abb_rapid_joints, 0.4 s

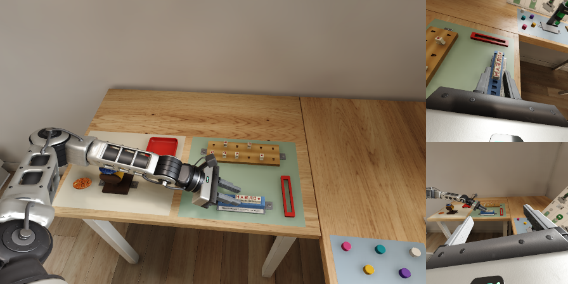R joints 5 25 54 141 -68 90 -29, 300 -252 289, 59 80 -7, 80 -57 18, 110. L joints 42 71 -63 117 -122 24 12, 483 204 47, 65 -53 -55, -63 -77 0, 28. Torso joints 323. Camera 259 -53 715, 33 53 -78, 83 -55 -3
T_ROB_R: MoveAbsJ [4.6,25.5,54.1,140.7,-68.0,89.8,-28.7], vmax, fine, tool0;
T_ROB_R: g_MoveTo 110.0;
T_ROB_L: MoveAbsJ [42.1,71.0,-62.7,117.1,-121.8,24.0,12.3], vmax, fine, tool0;
T_ROB_L: g_MoveTo 27.8;
Set_torso [323.4];

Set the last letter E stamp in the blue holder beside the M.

T_ROB_R: MoveAbsJ [4.7,25.5,54.1,140.7,-68.1,89.8,-28.7], vmax, fine, tool0;
T_ROB_L: MoveAbsJ [45.3,72.0,-62.4,116.8,-115.4,25.7,8.2], vmax, fine, tool0;
